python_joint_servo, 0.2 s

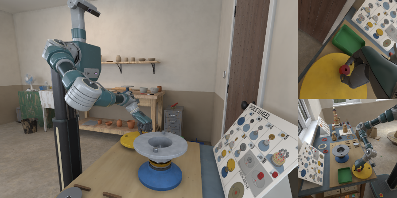R joints 57 27 -99 111 17 -83 97, 444 18 61, -1 -1 -100, 100 -3 -1, 14, tips 16 27 124, 16 67 125, 6 45 63, -10 43 56, -22 42 50. Torso joints 798. Base. Camera 701 -738 400, -29 94 -17, 95 30 1
arm.servo_j([1.003, 0.475, -1.731, 1.935, 0.299, -1.443, 1.691])
arm.gripper.move(0.014)
arm.move_thumb(0.016, 0.027, 0.124)
arm.move_index(0.016, 0.067, 0.125)
arm.move_middle(0.006, 0.045, 0.063)
arm.move_ring(-0.010, 0.043, 0.056)
arm.move_little(-0.022, 0.042, 0.050)
torso.move(0.798)
base.move(0.000, 0.000, 0.000)

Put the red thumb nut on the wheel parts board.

arm.servo_j([1.006, 0.477, -1.728, 1.940, 0.302, -1.446, 1.689])
arm.gripper.move(0.012)
arm.move_thumb(0.016, 0.026, 0.124)
arm.move_little(-0.021, 0.041, 0.051)
